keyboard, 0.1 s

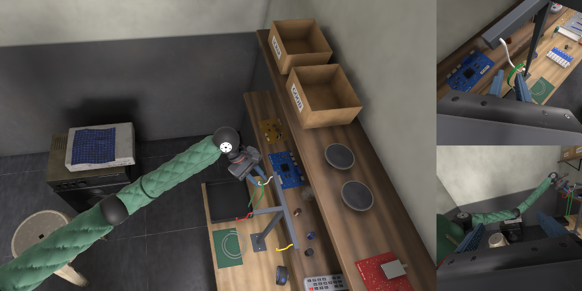R -119 716 -284, -32 7 94, 95 3 32, 110. L 203 910 422, 63 69 -35, -67 28 -69, 25. Camera 2018, 5 85 53, 100 -6 0

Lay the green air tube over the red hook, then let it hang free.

L> a1 r1 x25
